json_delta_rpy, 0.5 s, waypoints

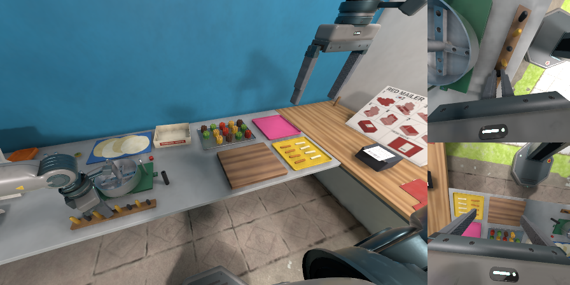R 442 -426 419, 0 0 -100, 0 100 0, 128. L 470 302 34, 0 0 -100, -86 -50 0, 12. Base. Camera 135 -24 599, 72 -21 -67, -28 -96 0

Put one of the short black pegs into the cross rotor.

{"right": {"position": {"x": 0.0, "y": 0.3, "z": 0.1}}, "left": {"position": {"x": 0.1, "y": 0.1, "z": 31.2}, "rotation": {"roll": 0.0, "pitch": -0.1, "yaw": 0.0}, "grip": 0.00}, "base": {"forward": -0.4, "left": -0.7, "turn_left": 0.0}}
